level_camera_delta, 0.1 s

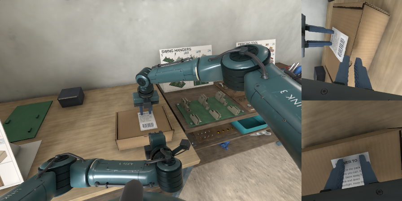R -25 440 450, -3 99 12, 98 0 20, 31. L 7 439 297, -19 52 83, 13 85 -51, 12. Base. Camera 538, 0 63 78, 100 0 0

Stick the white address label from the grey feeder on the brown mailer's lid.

R502504491498500500499 L499519506489500498500
